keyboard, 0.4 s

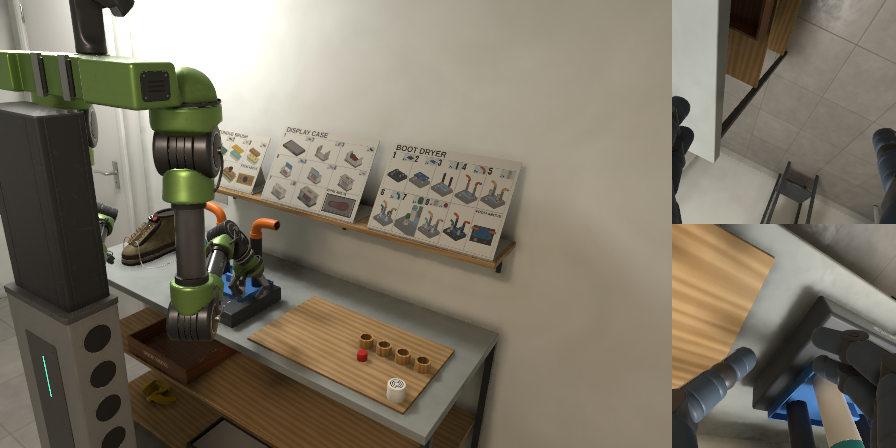R -247 749 1358, -7 96 27, -100 -7 0, 40, tips 0 -29 145, 12 28 146, -12 28 146. L -809 772 1514, -21 90 38, -35 29 -89, 126, tips 0 75 145, 12 -74 147, -12 -74 147. Base. Camera 1700, 1 35 94, 100 -4 0

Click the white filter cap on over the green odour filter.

R> d92 f7 s69 k2 e20 x1
